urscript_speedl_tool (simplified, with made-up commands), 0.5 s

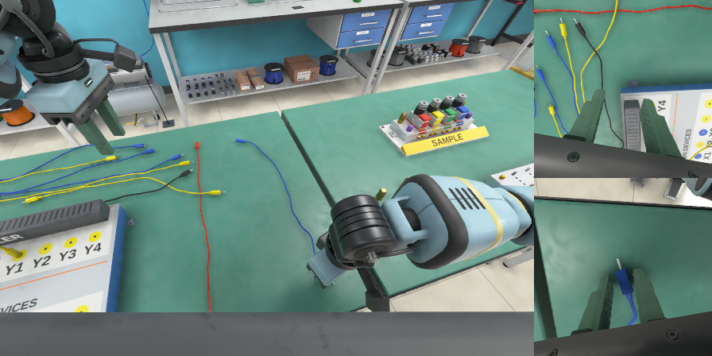R 129 496 144, 0 100 0, -84 0 -55, 24. L -282 274 313, -1 100 1, 0 1 -100, 40. Base. Head 0 51. Camera 1364, 0 78 63, 100 0 0

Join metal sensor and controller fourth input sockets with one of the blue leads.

right: speedl(in_tool([-0.018, 0.014, -0.063, 0.19, -0.02, 0.46]), a=5)
right: rq_move(199)
left: speedl(in_tool([0.002, -0.029, 0.024, 0.02, -0.19, 0.03]), a=5)
left: rq_move(161)
set_base([0.000, 0.000, 0.000])
set_head([0.00, 0.00])
